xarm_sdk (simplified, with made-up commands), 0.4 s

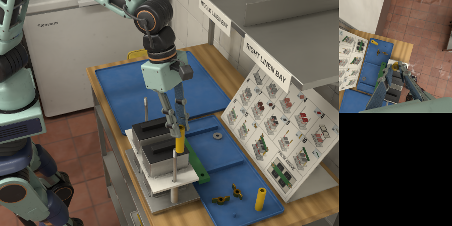R 403 -436 312, 13 -23 -97, -87 -49 0, 21. Base. Camera 102 -1122 970, 29 72 -64, 93 -37 0
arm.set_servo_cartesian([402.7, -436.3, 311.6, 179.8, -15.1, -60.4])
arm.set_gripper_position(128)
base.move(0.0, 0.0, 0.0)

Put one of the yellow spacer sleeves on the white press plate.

arm.set_servo_cartesian([399.0, -426.4, 311.4, 179.8, -15.2, -60.4])
arm.set_gripper_position(81)
base.move(-0.1, 0.0, 0.0)
